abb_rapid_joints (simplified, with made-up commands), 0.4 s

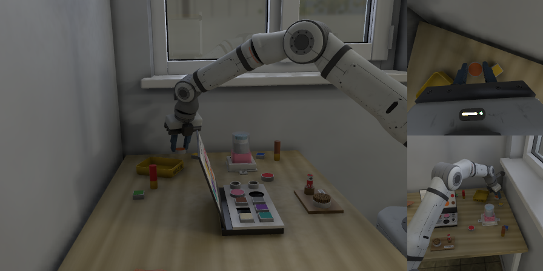R joints 28 47 68 -17 44 41, 701 -390 47, 22 -35 -91, -85 -53 0, 35. Torso joints 324. Base. Camera 507 719 377, 10 -96 -25, -100 -9 -2
MoveAbsJ [27.9,47.4,68.5,-17.1,44.2,40.5], v10, fine, tool0;
g_MoveTo 34.8;
Set_torso [324.2];
Set_base [0.0,0.0,0.0];

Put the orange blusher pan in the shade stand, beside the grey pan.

MoveAbsJ [23.3,34.5,88.9,-26.3,43.8,65.7], v300, fine, tool0;
g_MoveTo 30.7;
